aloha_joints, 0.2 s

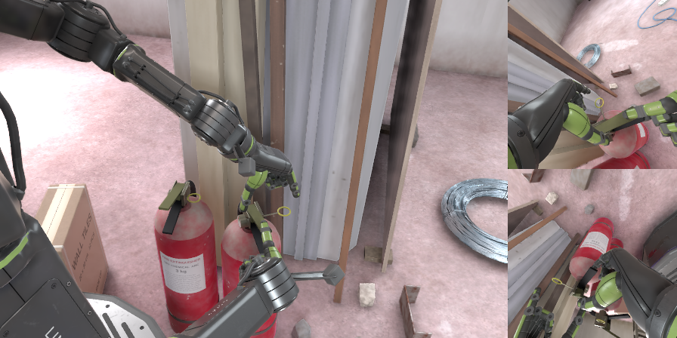R joints 6 12 -24 74 -121 43 -66, 465 -42 402, 51 86 -7, -2 -7 -100, 46, tips 15 1 124, 15 79 126, 6 44 74, -10 40 66, -22 39 59. L joints 58 17 -96 77 24 -52 71, 521 13 451, 0 2 -100, -97 25 0, 69, tips 15 10 123, 15 -104 124, 6 -44 74, -10 -40 66, -22 -39 60. Torso joints 166. Camera 77 -519 1060, 48 63 -61, 80 -60 1
[1.012, 0.297, -1.676, 1.348, 0.419, -0.913, 1.247, 0.72, 0.015, 0.010, 0.123, 0.015, -0.104, 0.124, 0.006, -0.044, 0.074, -0.010, -0.040, 0.066, -0.022, -0.039, 0.060, 0.106, 0.216, -0.411, 1.285, -2.113, 0.749, -1.152, 0.48, 0.015, 0.001, 0.124, 0.015, 0.079, 0.126, 0.006, 0.044, 0.074, -0.010, 0.040, 0.066, -0.022, 0.039, 0.059, 0.166]

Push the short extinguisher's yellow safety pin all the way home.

[1.024, 0.318, -1.690, 1.352, 0.454, -0.850, 1.178, 0.72, 0.015, 0.010, 0.123, 0.015, -0.103, 0.124, 0.006, -0.044, 0.074, -0.010, -0.040, 0.066, -0.021, -0.039, 0.059, 0.111, 0.213, -0.411, 1.263, -2.100, 0.742, -1.171, 0.19, 0.016, 0.025, 0.123, 0.017, 0.061, 0.122, 0.006, 0.043, 0.072, -0.010, 0.040, 0.064, -0.021, 0.039, 0.057, 0.166]
